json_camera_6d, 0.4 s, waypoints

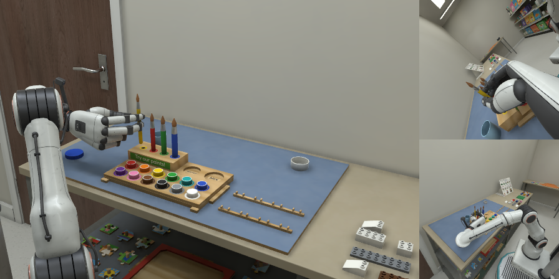R -222 -60 1414, 88 -7 46, 45 36 -82, 7, tips 21 51 176, 34 78 178, 9 79 178, -14 60 79, -31 59 72. Base. Camera 677, 1 -91 -41
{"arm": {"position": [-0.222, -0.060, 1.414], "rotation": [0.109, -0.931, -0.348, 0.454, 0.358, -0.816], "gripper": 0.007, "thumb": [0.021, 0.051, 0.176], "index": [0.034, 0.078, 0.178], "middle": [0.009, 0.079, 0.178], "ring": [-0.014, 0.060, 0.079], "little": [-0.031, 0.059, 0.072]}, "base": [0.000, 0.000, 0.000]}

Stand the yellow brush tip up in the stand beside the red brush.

{"arm": {"position": [-0.215, -0.058, 1.421], "rotation": [0.108, -0.933, -0.344, 0.462, 0.354, -0.813], "gripper": 0.000, "thumb": [0.024, 0.068, 0.171], "index": [0.032, 0.069, 0.174], "middle": [0.008, 0.072, 0.174], "ring": [-0.014, 0.061, 0.079], "little": [-0.031, 0.059, 0.073]}, "base": [0.000, 0.000, 0.000]}
